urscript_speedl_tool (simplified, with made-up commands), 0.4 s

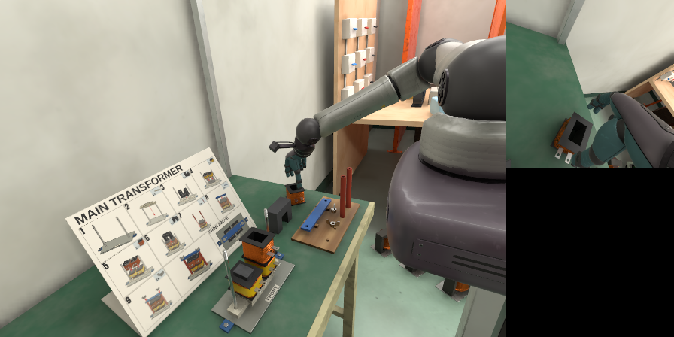R 97 453 860, 0 100 0, -20 0 98, 83, tips 15 -3 125, 24 96 126, 7 96 125, -10 40 66, -22 39 60. Base. Camera 539, -5 42 91, 99 12 0

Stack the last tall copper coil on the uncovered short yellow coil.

speedl(in_tool([0.001, 0.001, 0.007, 0.00, 0.00, 0.00]), a=5)
rq_move(34)
set_thumb([0.000, 0.000, 0.000])
set_index([0.000, 0.000, 0.000])
set_middle([0.000, 0.000, 0.000])
set_ring([0.000, 0.000, 0.000])
set_little([0.000, 0.000, 0.000])
set_base([0.000, 0.000, 0.000])
